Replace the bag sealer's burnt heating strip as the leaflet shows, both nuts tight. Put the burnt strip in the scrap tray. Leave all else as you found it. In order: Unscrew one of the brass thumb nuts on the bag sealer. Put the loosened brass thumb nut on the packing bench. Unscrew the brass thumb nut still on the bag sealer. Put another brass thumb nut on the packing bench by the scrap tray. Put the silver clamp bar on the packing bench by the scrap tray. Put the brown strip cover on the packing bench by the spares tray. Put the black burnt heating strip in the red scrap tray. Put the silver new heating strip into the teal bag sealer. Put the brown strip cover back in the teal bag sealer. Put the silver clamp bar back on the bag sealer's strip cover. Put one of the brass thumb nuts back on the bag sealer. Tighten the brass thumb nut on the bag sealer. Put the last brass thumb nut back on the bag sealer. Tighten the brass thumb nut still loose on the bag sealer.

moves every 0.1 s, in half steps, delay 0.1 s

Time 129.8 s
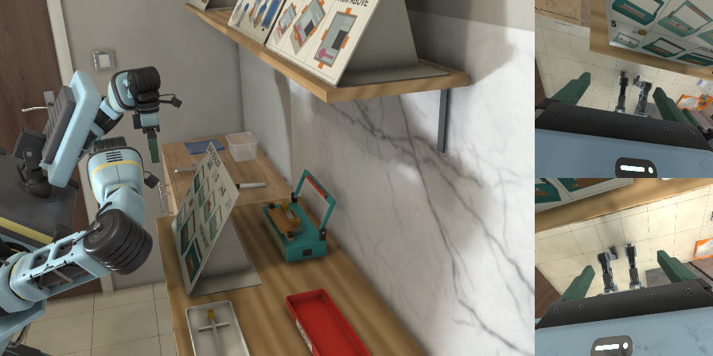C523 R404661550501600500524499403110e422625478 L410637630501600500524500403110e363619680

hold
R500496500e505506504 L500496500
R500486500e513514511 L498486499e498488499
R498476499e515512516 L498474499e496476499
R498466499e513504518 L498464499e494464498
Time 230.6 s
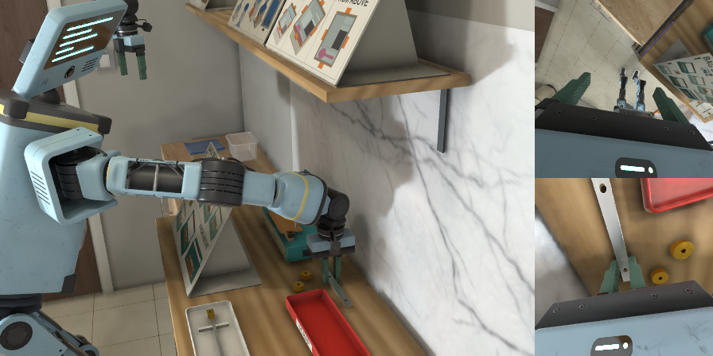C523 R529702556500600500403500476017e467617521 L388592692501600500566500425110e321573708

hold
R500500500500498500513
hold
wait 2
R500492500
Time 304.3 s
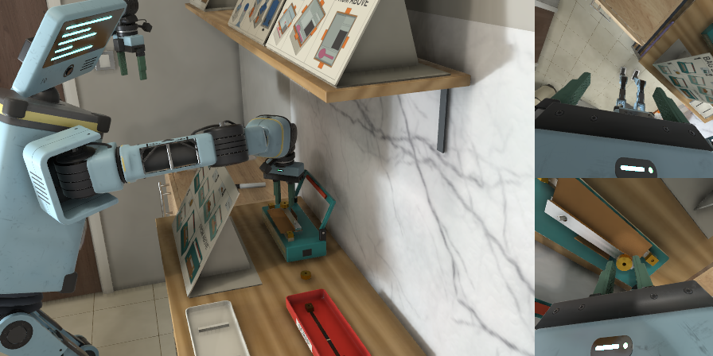C523 R503680630500600500402500522031e468610564 L388592692501600500566500425110e321573708

R500498500502382500500
R500502498500382500500
R500500500500382500500
R500500500502382500500
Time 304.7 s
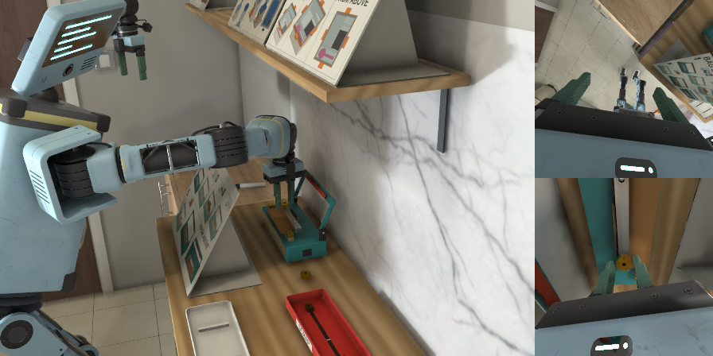C523 R503680630500600500429500430031e468612564 L388592692501600500566500425110e321573708

R500500500502382501500
R500500500500382500500e500500502
R500502500500382500500
R500500500502382500500
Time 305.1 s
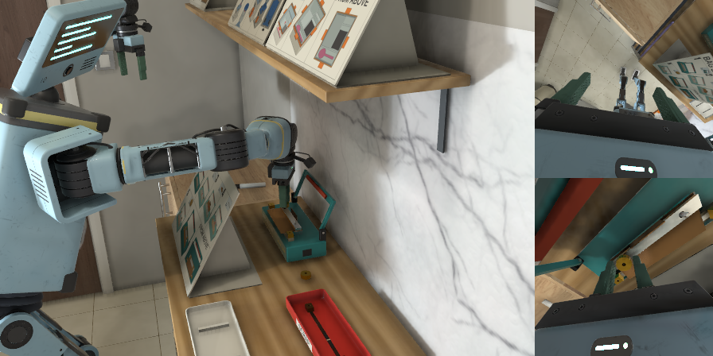C523 R503680630500600500498500400031e468613563 L388592692501600500566500425110e321573708

R500498500502384500500
R500504500500406500500
R500508500500434500500
R500506500500462500500
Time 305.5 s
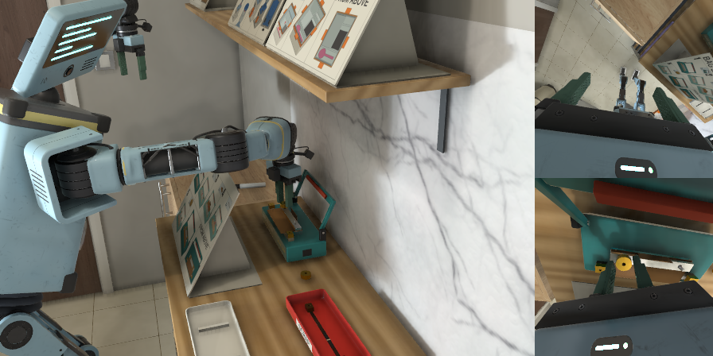C523 R503681630499600500568500426031e468614563 L388592692501600500566500425110e321573708

R500502500500486500469
hold
hold
hold
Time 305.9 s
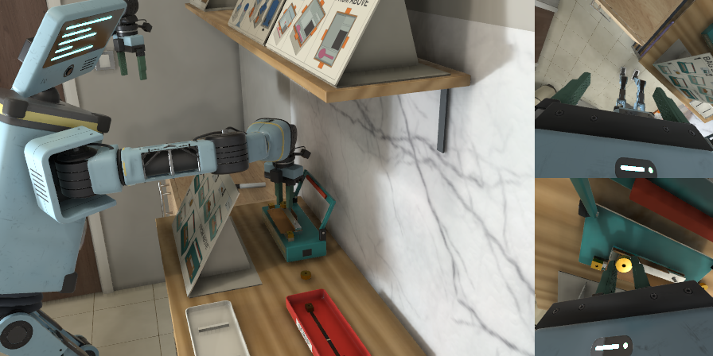C523 R503681630499600500576500435025e468614563 L388592692501600500566500425110e321573708

R500500500500502500500
R500500500500518500500
R500500500500538500500
R500500500500570500500e500494502
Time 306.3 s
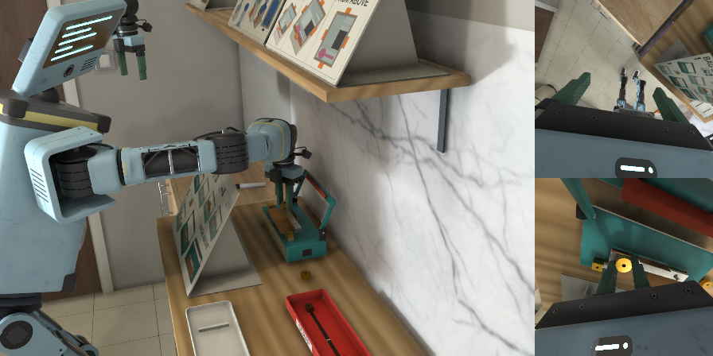C523 R503681630500600500566500425025e468614563 L388592692501600500566500425110e321573708

R500500500498600500500
R500500500498614500500
R500500500498618500500
R500500500498618500500e499490502
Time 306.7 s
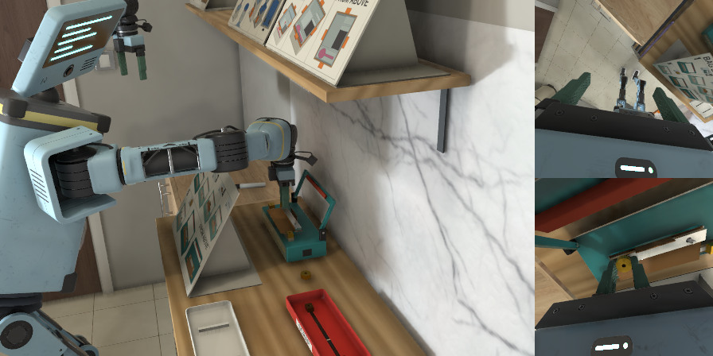C523 R503681630499600500480500402025e468613563 L388592692501600500566500425110e321573708

R500500500498618500500
R500500500498618499500
R500500500498618499500
R500500500498618500500
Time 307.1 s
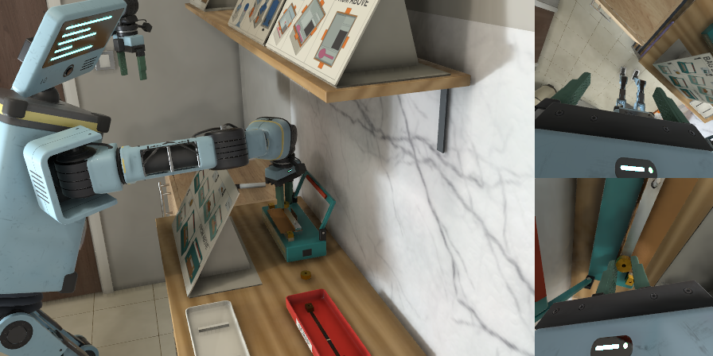C523 R503681630500600500411500453025e468612564 L388592692501600500566500425110e321573708

R500500500498618500500
R500500500498618500500e497488505
R500500500498618500500
R500500500500618500500
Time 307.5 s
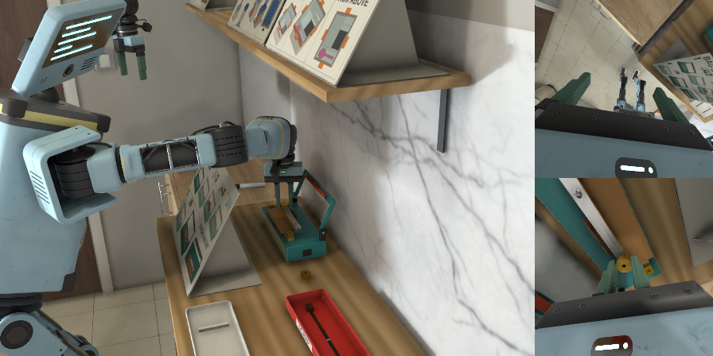C523 R503681630500600500404500528025e468610564 L388592692501600500566500425110e321572708

R500500500500618500500
R500500500498618500500
R500500500498618500500
R500500500498618500500e499492504
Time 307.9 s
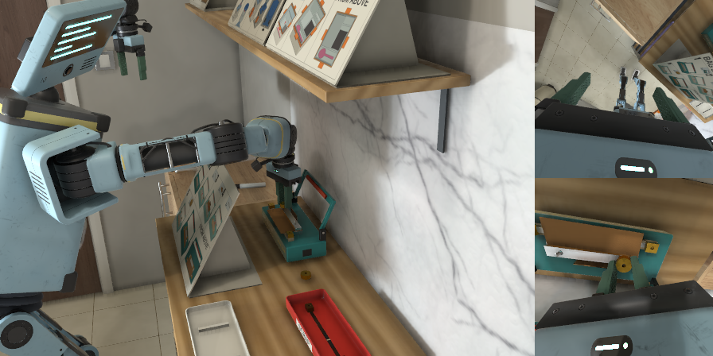C523 R503681630500600500461500592025e468609565 L388592692501600500566500425110e321573708

R500502500498618500500
R500502500498618500500
R500502500498618500500
R500502500498618500500e496484507
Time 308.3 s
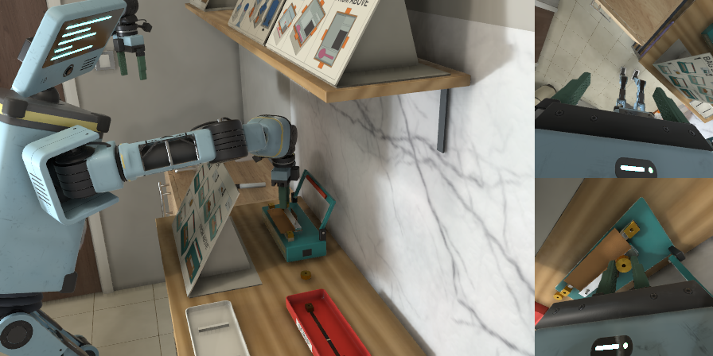C523 R503681631499600500557500582025e467608565 L388592692501600500566500425110e321573708

R500502500498620500500
R500500500498618500500
R500500500498616500500
R500500500498594500500
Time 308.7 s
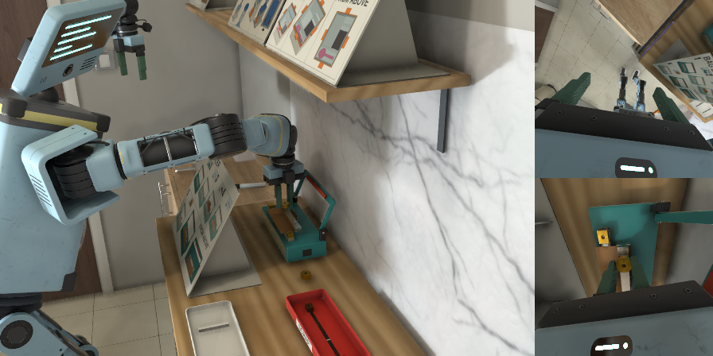C523 R503681631500600501599500511024e467605566 L388592692501600500566500425110e321573708

R500500500498566500500
R500500500498536500500
R500500500498514500500
hold
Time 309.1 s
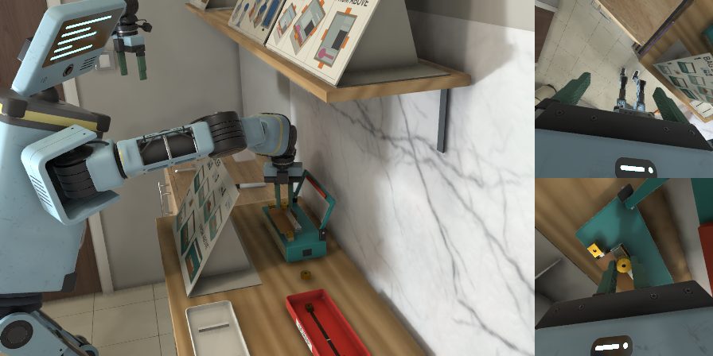C523 R503681631500600500599500488024e467604567 L388592692501600500566500425110e321573708

hold
R500500500499500502510
R500500500499500502507
R500500500500500500500
hold
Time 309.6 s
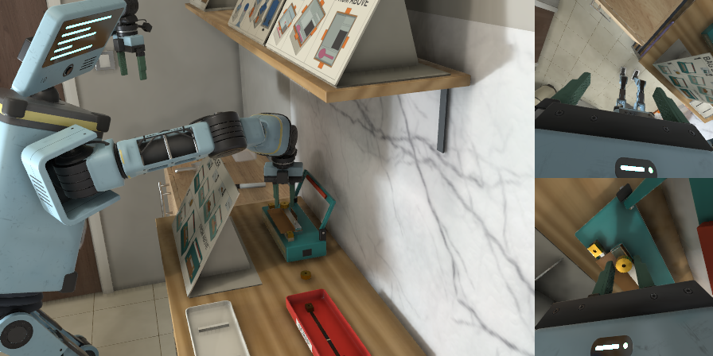C523 R503681631499600500599501487031e467605567 L388592692501600500566500425110e321573708

R501498498500492500500
R500494498500472500500
R500492500500446500500
R500494502500416500500
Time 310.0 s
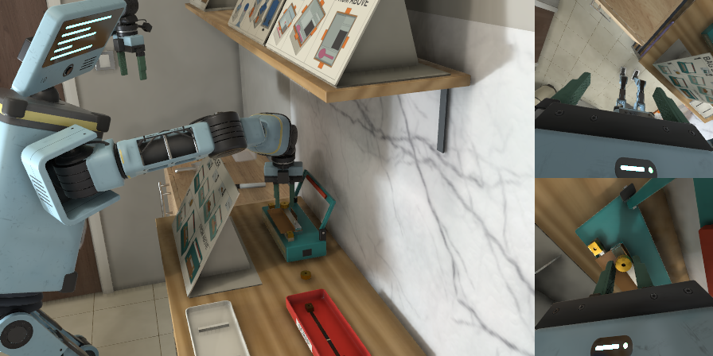C523 R503681630500600500600500502031e467604566 L388592692501600500566500425110e321573708

R500500500500392500500
R500502500502384500500
R500500500502382501500
R500498500502380500500
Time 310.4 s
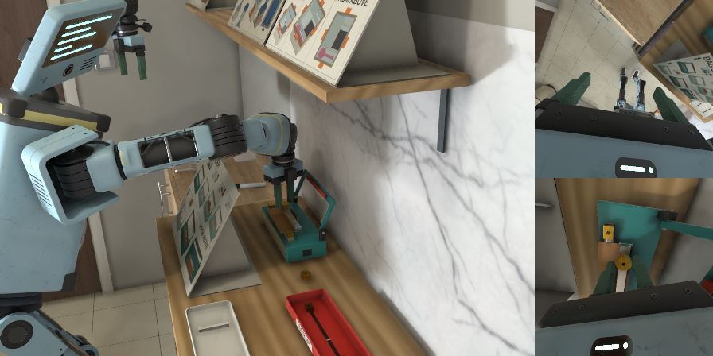C523 R503680631499600500560501580031e467607565 L388592692501600500566500425110e321573708

R500500500502380500500e501502498
R500502500502382500500
R500500500502382500500
R500500500500382500500
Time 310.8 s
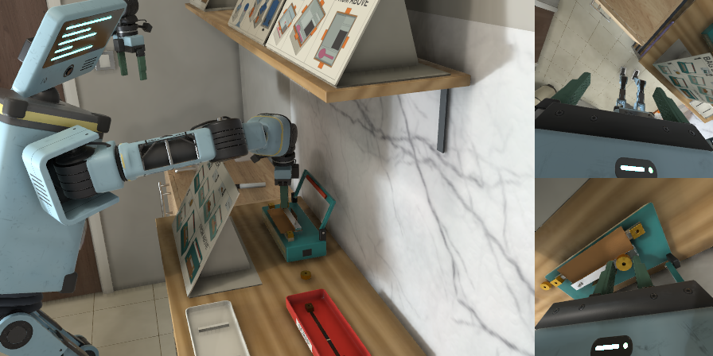C523 R503680631500600500487500599031e468608564 L388592692501600500566500425110e321573708

R500500500500382500500
R500500502502382500500
R500500500502382500500
R500500500502382500500e500500500
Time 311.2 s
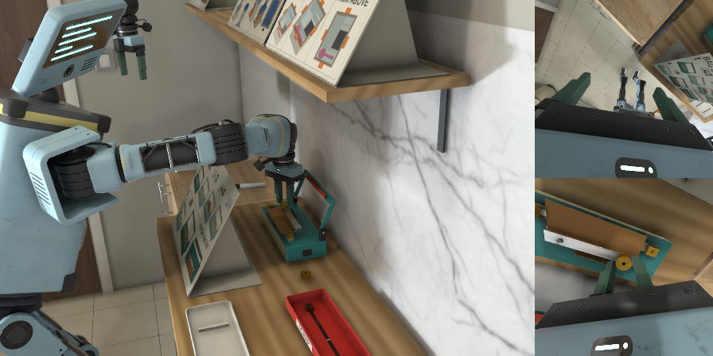C523 R503680631500600500415500552031e468610564 L388592692501600500566500425110e321573708

R500500500502382500500
R500500500502382500500
R500502500500382500500
R500500500500382500500
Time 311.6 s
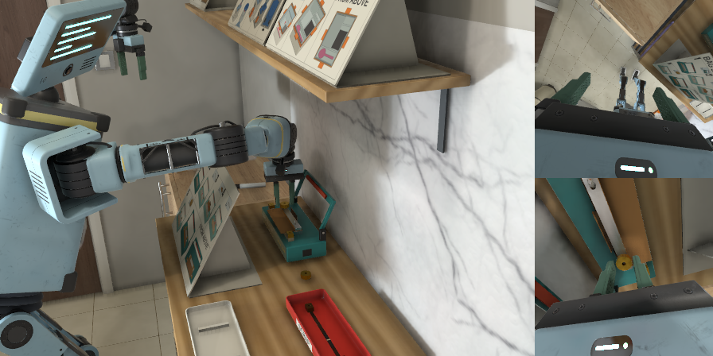C523 R503680630500600500406500467031e468611564 L388592692501600500566500425110e321573708

R500500500500382500500
R500500500502382501500
R500498500502382501500
R500500498500382500500e500498500
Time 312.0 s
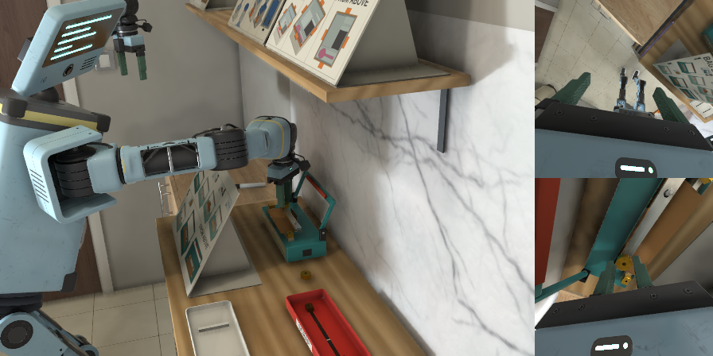C523 R503680631499600500466500406031e468613563 L388592692501600500566500425110e321573708

R500500500502382500500
R500500502502382500500
R500502500500394500500
R500508500500418500500
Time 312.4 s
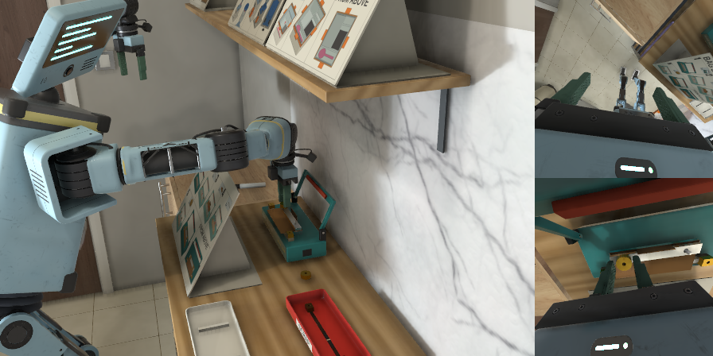C523 R503680631499600500550500414031e468614563 L388592692501600500566500425110e321573708

R500510500500448500500
R500504500502476500500
R500500500502494500469
hold
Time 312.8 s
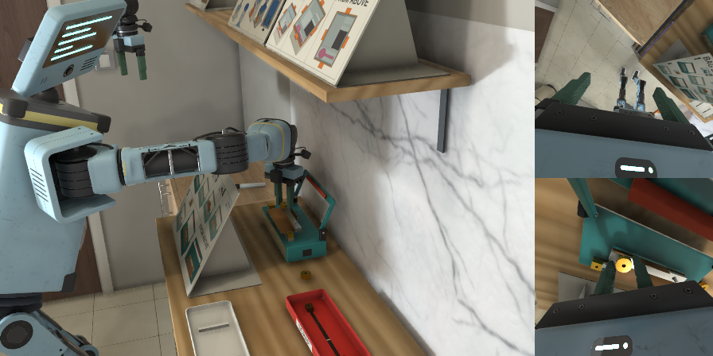C523 R503681630499600500576501435031e468615563 L388592692501600500566500425110e321573708

hold
hold
hold
hold
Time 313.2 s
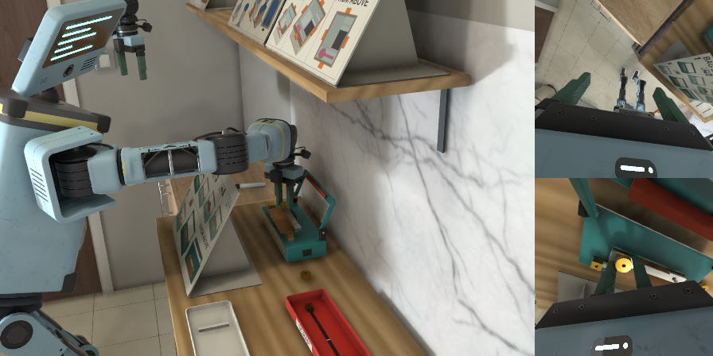C523 R503681630500600500576500434026e468614563 L388592692501600500566500425110e321573708

R500500500500508500500
R500500500498528500500
R500500500498554500500
R500500500498586500500e499492502
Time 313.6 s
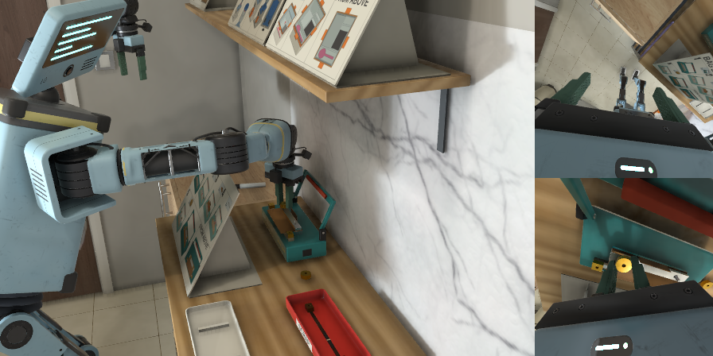C523 R503681630499600500560500420026e468615563 L388592692501600500566500425110e321573708

R500500500498608500500
R500500500498616500500
R500500500498618499500
R500500500498618499500
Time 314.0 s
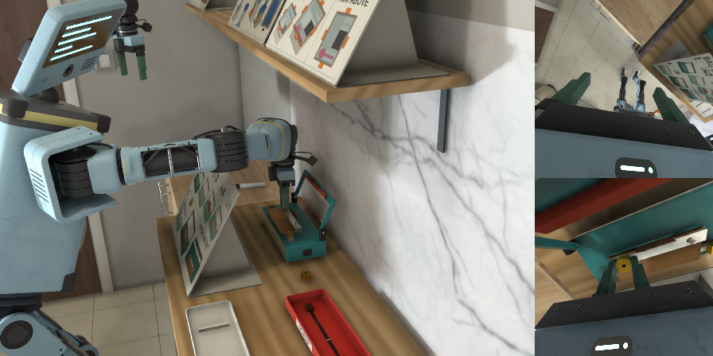C523 R503681630499600500480500402025e468613563 L388592692501600500566500425110e321573708

R500500500498618500500e499490502
R500500500498618500500
R500500500498618500500
R500500500498618500500
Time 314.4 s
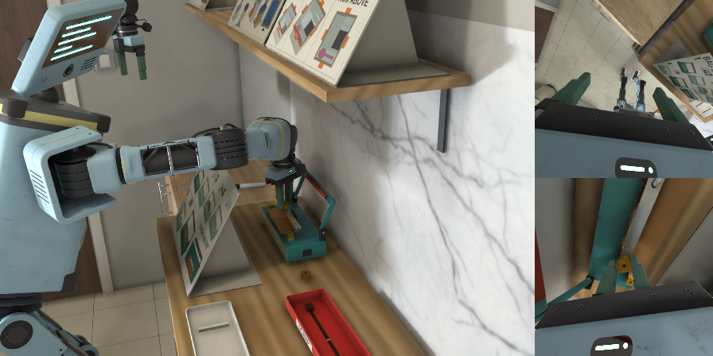C523 R503681630499600500417500444025e468612564 L388592692501600500566500425110e321573708

R500500500498618500500
R500500500498618500500
R500500500498618500500e500492506
R500500500498618500500
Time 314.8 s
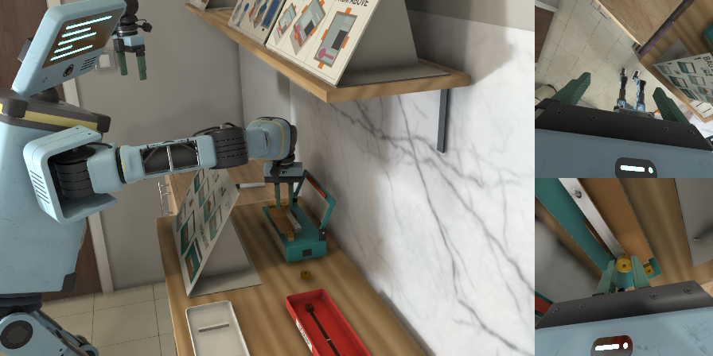C523 R503682630500600500404500529025e468611564 L388592692501600500566500425110e321573708

R500500500498618500500
R500500500498618500500
R500500500498618500500e497488505
R500500500498618500500
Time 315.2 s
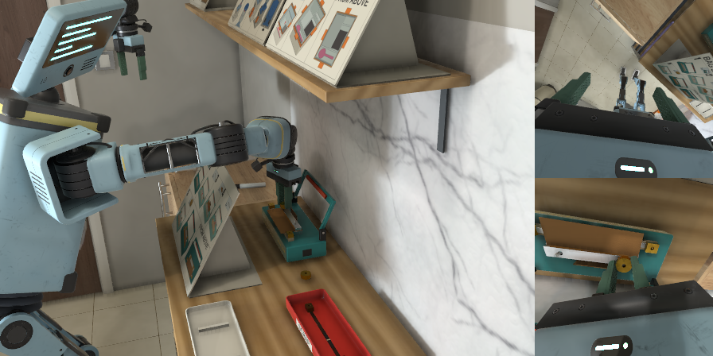C523 R503682630499600500472500596025e468609565 L388592692501600500566500425110e321573708

R500500500498618500500
R500502500498618499500
R500502500498618499500
R500502500498620500500
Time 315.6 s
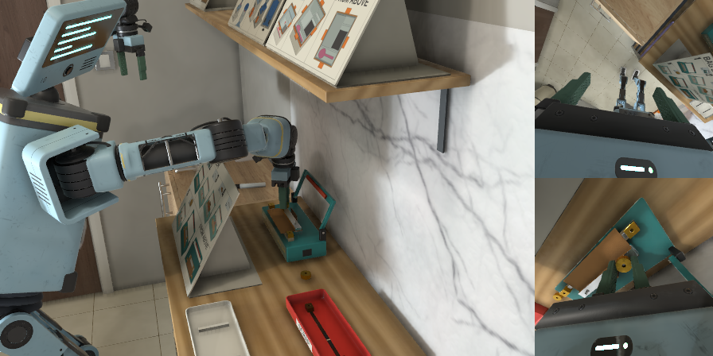C523 R503682631500600500556500583025e467608565 L388592692501600500566500425110e321573708

R500502500498618500500e498490509
R500502500498618500500
R500502500498608500500
R500500500499582502500
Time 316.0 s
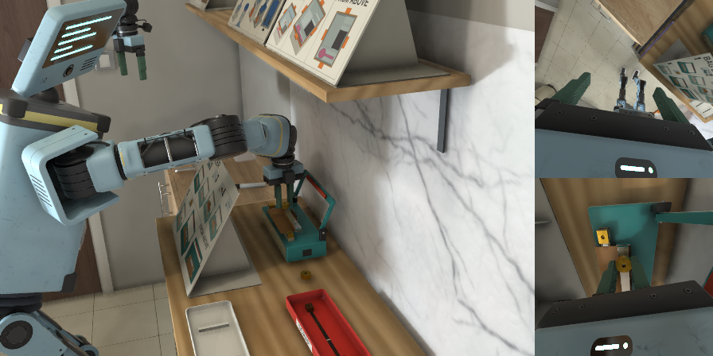C523 R503682631500600500598500520025e467606566 L388592692501600500566500425110e321573708

R500500500499552502500
R500500500498524500500
R500500500500506500500
hold
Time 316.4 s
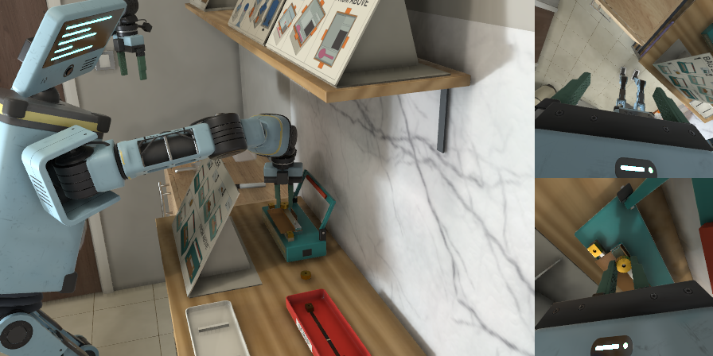C523 R503682631500600500599500487024e467605567 L388592692501600500566500425110e321573708

hold
R500500500500500500510
R500500500500500500507
hold
hold
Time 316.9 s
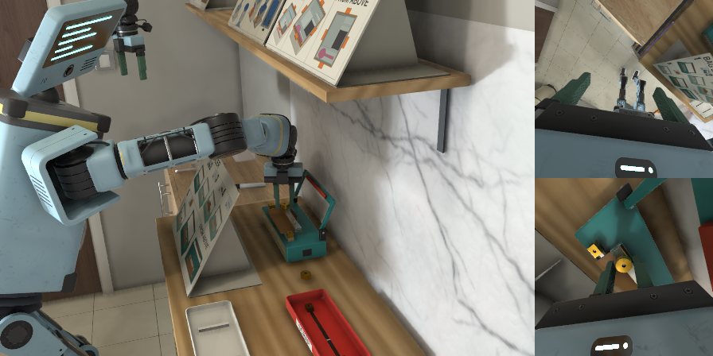C523 R503682631500600500599500487031e467605567 L388592692501600500566500425110e321573708

R500498500500492500500
R500492500500472500500
R500490500500446500500
R500494500502416500500
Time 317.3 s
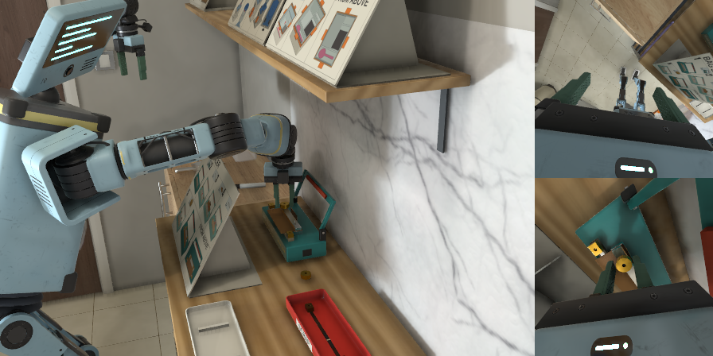C523 R503680631500600500600500509031e467605566 L388592692501600500566500425110e321573708

R500500500502392501500e501504498
R500500500500382500500
R500500500500382500500
R500500500502382500500
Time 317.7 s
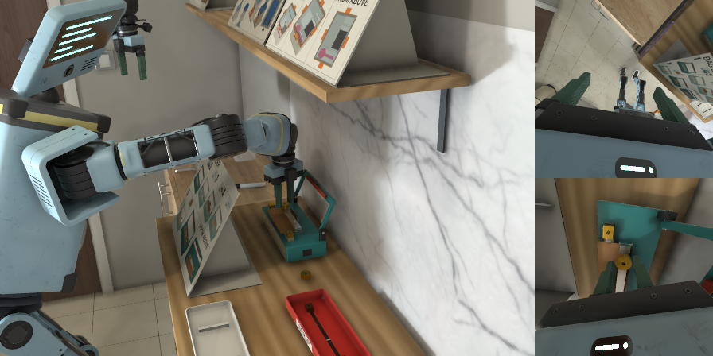C523 R503680631500600500560501580031e467607566 L388592692501600500566500425110e321573708

R500500500502382500500
R500500500502382500500
R500502500500382500500
R502500500500382500500
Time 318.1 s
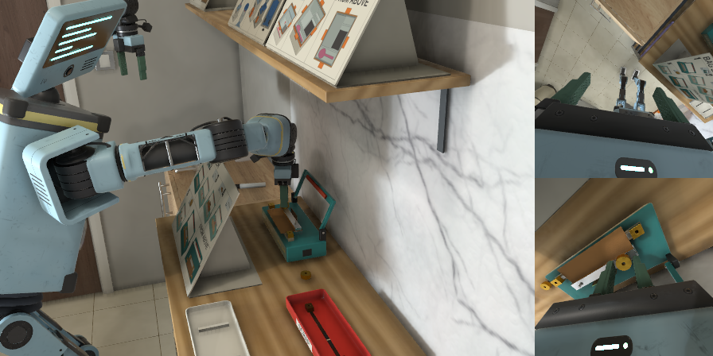C523 R503680630500600500487500599031e468609565 L388592692501600500566500425110e321573708

R500498500502382500500e501504498
R500500500502382500500
R500500500502382500500
R500502500500382502500
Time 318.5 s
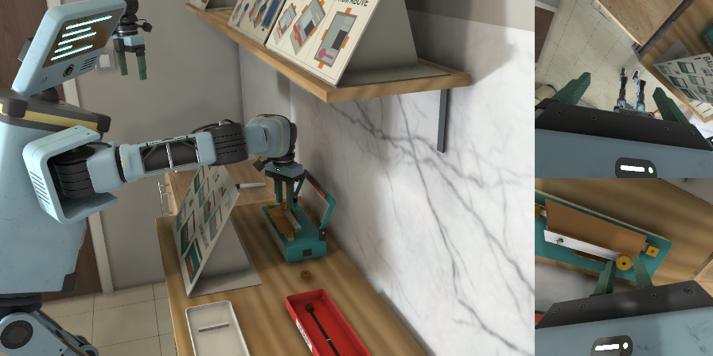C523 R503680630500600500410500543031e468610564 L388592692501600500566500425110e321573708

R500500500502382501500e500500500
R498500500502382500500
R500498500502382500500
R500502500500382500500
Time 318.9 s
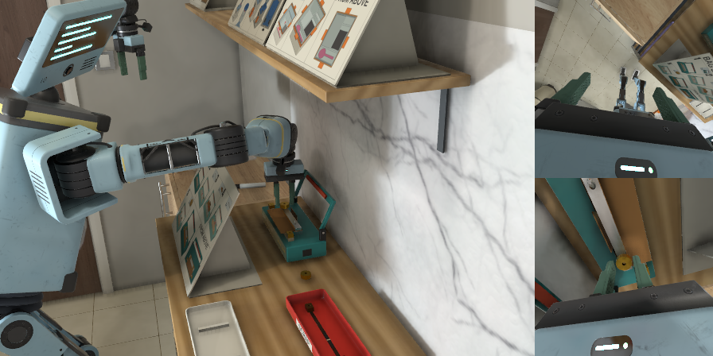C523 R503680631499600500410499457031e468611564 L388592692501600500566500425110e321573708

R502502500502382500500
R500500500502382500500
R500498500502382500500
R500500500500382500500
